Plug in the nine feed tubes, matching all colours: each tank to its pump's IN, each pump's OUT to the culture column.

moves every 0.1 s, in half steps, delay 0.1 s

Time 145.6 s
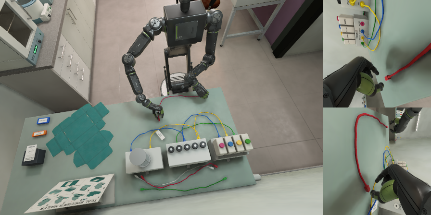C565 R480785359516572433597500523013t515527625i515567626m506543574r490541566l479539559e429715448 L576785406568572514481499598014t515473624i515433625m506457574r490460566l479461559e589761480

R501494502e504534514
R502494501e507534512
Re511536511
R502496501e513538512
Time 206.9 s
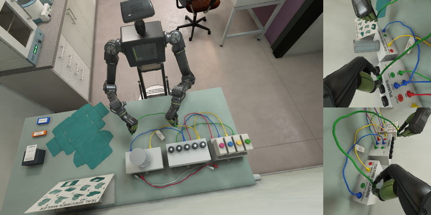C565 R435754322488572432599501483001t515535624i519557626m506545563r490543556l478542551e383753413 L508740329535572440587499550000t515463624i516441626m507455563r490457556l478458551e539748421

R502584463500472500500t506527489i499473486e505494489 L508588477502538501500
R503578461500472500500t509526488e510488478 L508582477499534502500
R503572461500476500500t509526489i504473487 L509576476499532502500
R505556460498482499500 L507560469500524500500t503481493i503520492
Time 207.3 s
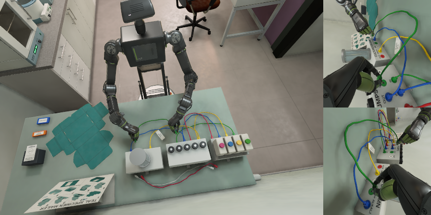C565 R437774312504572431600501506000t513536624i517557626m507545563r490543556l478542551e384752411 L509760321515572432598500522000t515463624i516441626m507455563r490457556l478458551e544748425

R506536458498490499500 L506536462500512500500t502484494i502517494
R503518468 L504516472t502487495i502514495
R502504486 L501504488t502488496i502513496
Rt502525490i505477490 Li502513495
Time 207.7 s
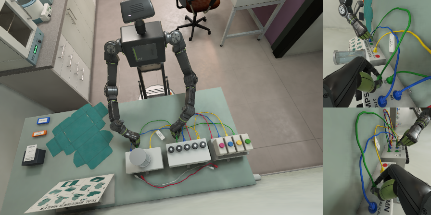C565 R438782303508572431599500513001t518535624i516556626m507545563r490543556l478542551e389748404 L510768314509572431599500513000t516463624i516441626m507455563r490457556l478458551e542745420

Rt500517494i503485494m500501499
R499498504t500514496i502488496
Li502513496
Ri502487495
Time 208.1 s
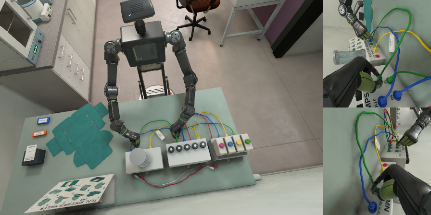C565 R438782304508572431599501512002t518535625i516557626m507546562r490543556l478542551e389748403 L510768314510572431599500513001t516464624i516441626m507455563r490457556l478458551e542745420

Rt500513495i502486495
hold
R501496498502492501500 L501496496500502500500
R500494494502484501500 L503494488504504499500
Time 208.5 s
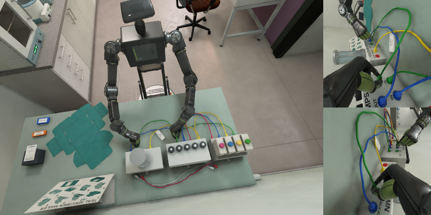C565 R438782304509572431599501513002t517535624i516557626m507546562r490543556l478542551e389748403 L510768314509572431599500513001t516464624i516441626m507455563r490457556l478458551e542745420

R501492490502480501500 L504494485506506500500
R503494490502482501500 L504496487504506501500
R502494492502488499500 L503496488
R502494494 L502496492
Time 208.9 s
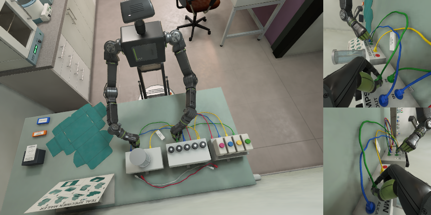C565 R438782301517573434597501525002t517535624i516557626m507546562r490543556l478542551e391742398 L510768311507574433600499509001t516464624i516441626m507455563r490457556l478458551e541742416

R500494492 L502496494
R502498494t499513496 L502496492
R502498492 L503496490500500500500t500487496i502514495
R501496490t499515495i503484494 L503498490t500485495i503517494
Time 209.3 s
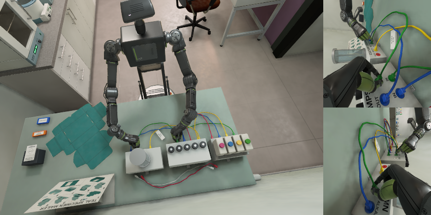C565 R439781300519574435596500527002t517535624i516557626m507546562r490543556l478542551e393740395 L510767309506574433600500509000t517463624i516441626m507455563r490457556l478458551e540740414

Rt499518494i503481493m500499501 L505498491t499482493i503520492
R500498492t499520492i504478491 L505500491t499480492i504522491
Rt500523491i505476489 Lt500477490i505525489
Rt499525490i505473488 Lt500475489i505527487
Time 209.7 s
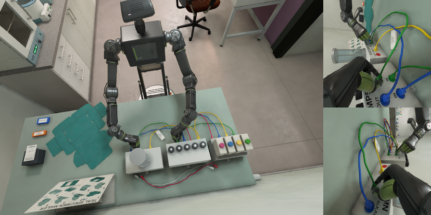C565 R439781299519574435596500528000t517536624i516558626m507545563r490543556l478542551e394738394 L510767308506575434600500509000t517463624i516441626m507455563r490457556l478458551e540739413

Rt500527488i506470485 Lt500474488i506529486
R500498492t501530486i507467483 L507498491t500471486i506532484
R499498487t500531486 L510498488
R499498481i507467482 L513498483i506532483
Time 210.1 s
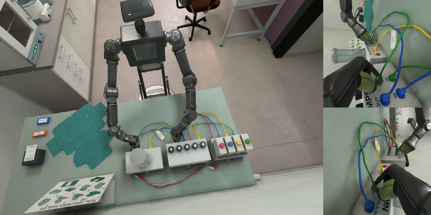C565 R439781299519574435596500528000t518536624i516557626m507545563r490543556l478542551e394738393 L510767308506575434600500509000t518462624i516441626m507455563r490457556l478458551e539739412

R498498477 L514500479
R499498475 L512502479
R499498473t502530486 L513502477t502471486
R497500472 L515500475
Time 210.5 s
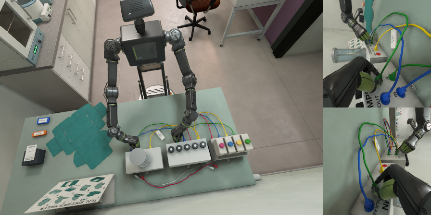C565 R439781298519574436596500528000t518537624i516558626m507545563r490543556l478542551e396735391 L511767307505575434600500508000t517461623i517440626m507455563r490457556l478458551e539737411

R494500476 L517500476
L516502480
hold
hold
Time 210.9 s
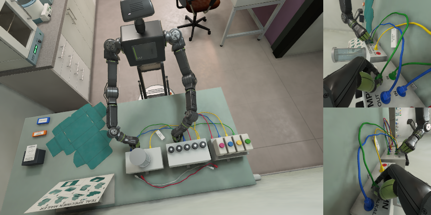C565 R439781297520574436596499529000t519538624i516559626m507545563r490543556l478542551e397733390 L511767306505575434600500508000t518461623i517439626m507455563r490457556l478458551e538736410

R496498493 L508502492
R499498504 L502502501
R502498507 L501500504
R502498509 L500500506
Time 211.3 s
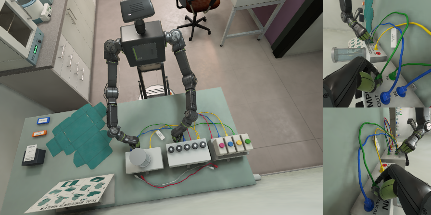C565 R439782297519574435596500528000t518537624i516558626m507545563r490543556l478542551e396736392 L511767307506574433600500508000t517461623i516440626m507455563r490457556l478458551e539737411

R502498509
Rt502527487i506469485m500500499
Rt502529486i506468484
Rt503531485i507467483
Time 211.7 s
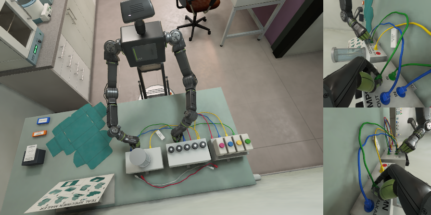C565 R439782298519573435596500527000t517536624i516558626m507545563r490543556l478542551e394738393 L511768307506574433600500509000t516461623i516440626m507455563r490457556l478458551e540739412

Rt502525490i505475489 Lt502478490i504526489
Rt500509497i501491497 Lt501492497i501509497
R500496506t500499500i500501500 Lt500501500i500499500
Rt500497500i500503500 Lt500503500i499497500
Rt500495500i499505500 L501498504t501505500i500496500
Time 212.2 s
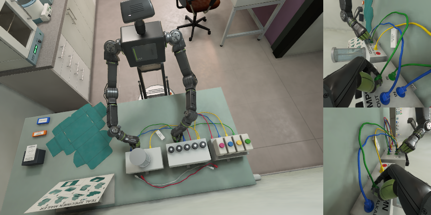C565 R439782298519573435596500527002t517535624i516559626m507545562r490543556l478542551e394739394 L511768307506574433600500509000t516462624i516439626m507455563r490457556l478458551e540739413

Rt499491500i499510499m500498504r500498504l500500503 Lt500511500i500493499m500501505r500500503l501502504
Rt499493500i500507499m500499507r500499504l500499503 Lt499509500m500501504r500501504l500501503
Rt499496500i500504499m500499505r500498507l501498506 Lt499506501i499498500m500501509r500502507l501502506
Rt499500500m500502505l500499504 Lr500501504l500501503
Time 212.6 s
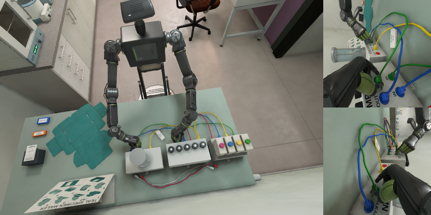C565 R439781298518574435596500527014t516526625i515567625m507543567r490542559l478541554e394739394 L511768307507574433600499509014t516472624i516431625m507456567r490458559l478459554e540739413

Ri500499500m500500505r500500504l500500503 Lm499500506r499499504l500500503
Rm500500505r500500502l500500502 Lr500500502l500500502
Rr500500502 Lr500500502
R500492506m499500502 L499494504m500500501
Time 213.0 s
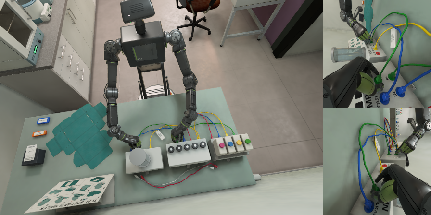C565 R439781298518574435596500527014t515527625i515567625m507543573r490541564l478540558e394739394 L511768307507574433600499509014t515474625i515432626m506457573r490459564l478460558e540739413

R498474522l500500501 L498484514r500501501l501500501
R496454538r500500501 L497472524r500501501
R494436544504504499500 L495458534r500501501
R496426538509512496500l501499501 L494450536500498500500l500501501
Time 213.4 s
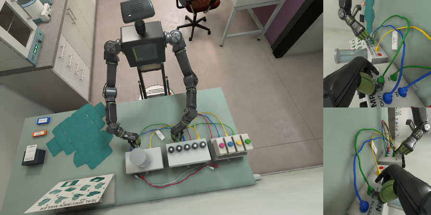C565 R438775303518574435596500527014t515527625i515567625m506543574r490541566l478540559e390742397 L510764310507574433600499509014t515474625i515432626m506457574r490460565l479460559e541740414

R500426523515520492500 L496444528502496501500
R502434509520524489500 L500444516503492503500
R502438499522526488500 L498444506503490503500
R501440496522526488500 L498444499505488504500
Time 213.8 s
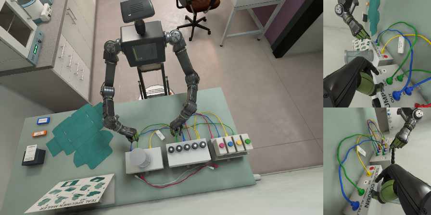C565 R438761308514579441599493514014t515527625i515567625m506543574r490541566l479539560e385742399 L510753315508575434599500512014t515474625i515432626m506457574r490460566l479461560e545740416

R501440496522528489500 L499442498505488504500e489480478
R501440496522528489500 L501444498503488503500
R501442496522528488500 L499446496503488503500
R502442494520528487500 L502446494505486504500
